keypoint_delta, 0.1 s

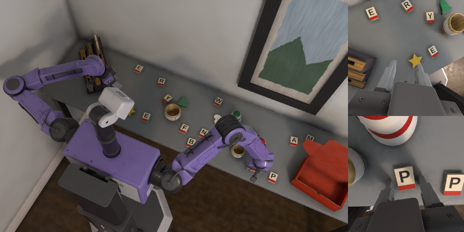R 431 1581 563, 3 99 12, 96 0 -27, 55. L -259 1398 943, 39 91 16, 49 -5 -87, 42. Base. Camera 1595, 2 88 48, 100 -2 0

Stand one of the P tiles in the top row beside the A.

R500500500536500490464500510 L500500500 B500500500
